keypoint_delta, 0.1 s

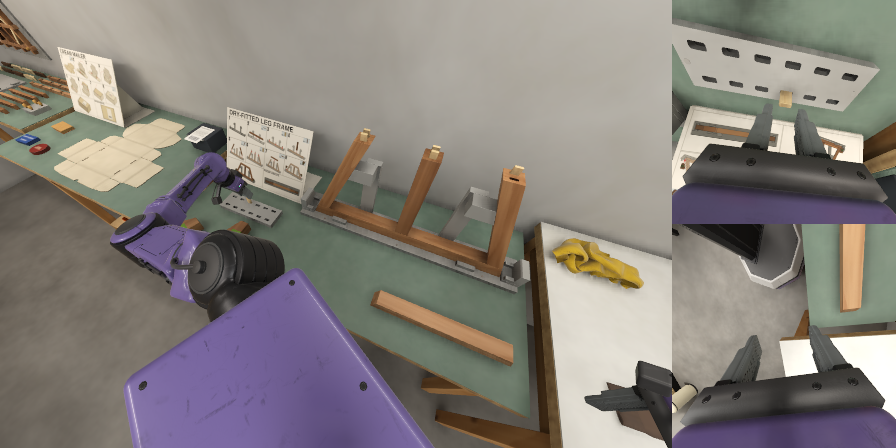R 418 462 -57, -23 97 -12, 38 20 90, 68. L -370 666 638, 15 94 32, -91 0 41, 33. Base. Head 52 54. Camera 744, 0 81 59, 100 0 0

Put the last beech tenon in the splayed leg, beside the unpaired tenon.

R500500500 L500518501 B500500500
